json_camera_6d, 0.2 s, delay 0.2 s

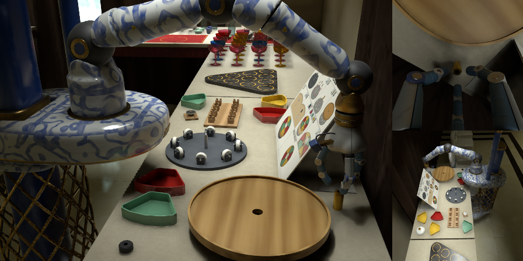R 338 121 973, 2 92 39, 6 -40 92, 40, tips 0 -28 146, 24 13 147, -24 14 147. Base. Camera 574, -2 -92 -39
{"arm": {"position": [0.338, 0.121, 0.973], "rotation": [-0.998, -0.001, 0.065, 0.060, -0.395, 0.917], "gripper": 0.040, "thumb": [0.000, -0.028, 0.146], "index": [0.024, 0.013, 0.147], "middle": [-0.024, 0.014, 0.147]}, "base": [0.000, 0.000, 0.000]}

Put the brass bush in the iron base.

{"arm": {"position": [0.339, 0.147, 0.983], "rotation": [-0.998, -0.001, 0.064, 0.060, -0.395, 0.917], "gripper": 0.040, "thumb": [0.000, -0.028, 0.147], "index": [0.024, 0.014, 0.147], "middle": [-0.025, 0.014, 0.147]}, "base": [0.000, 0.000, 0.000]}
